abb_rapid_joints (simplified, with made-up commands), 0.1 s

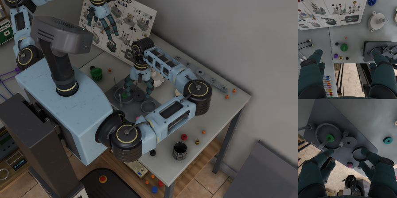R joints 90 15 -93 100 -79 91 -47, 354 10 150, -21 -5 -98, 66 -74 -10, 62, tips 19 -39 131, 19 39 131, -19 39 131, -19 -39 131. L joints 119 66 -100 112 -72 101 -43, 416 278 297, 0 0 -100, 0 -100 0, 112, tips 19 66 131, 19 -66 131, -19 -66 131, -19 66 131. Torso joints 749. Base. Camera -216 -598 1230, 43 41 -81, 69 -72 0
T_ROB_R: MoveAbsJ [89.5,15.1,-93.1,99.9,-79.4,91.0,-47.5], v10, fine, tool0;
T_ROB_R: g_MoveTo 62.3;
T_ROB_R: Set_thumb [18.6,-39.4,131.3];
T_ROB_R: Set_index [18.6,39.1,130.9];
T_ROB_R: Set_middle [-18.6,38.5,131.3];
T_ROB_R: Set_ring [-18.6,-38.9,131.4];
T_ROB_L: MoveAbsJ [119.3,66.1,-99.6,112.3,-72.4,101.4,-43.0], v10, fine, tool0;
T_ROB_L: g_MoveTo 111.7;
T_ROB_L: Set_thumb [18.6,66.1,131.0];
T_ROB_L: Set_index [18.6,-66.1,131.1];
T_ROB_L: Set_middle [-18.6,-66.1,131.0];
T_ROB_L: Set_ring [-18.6,66.1,131.0];
Set_torso [748.8];
Set_base [0.0,0.0,0.0];

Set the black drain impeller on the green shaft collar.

T_ROB_R: MoveAbsJ [88.3,15.0,-94.3,100.0,-81.0,89.6,-47.5], v100, fine, tool0;
T_ROB_R: g_MoveTo 62.1;
T_ROB_R: Set_thumb [18.6,-39.7,131.0];
T_ROB_R: Set_index [18.6,39.4,131.2];
T_ROB_R: Set_middle [-18.6,38.9,131.3];
T_ROB_R: Set_ring [-18.6,-39.3,131.4];
Set_base [-0.2,0.2,0.0];
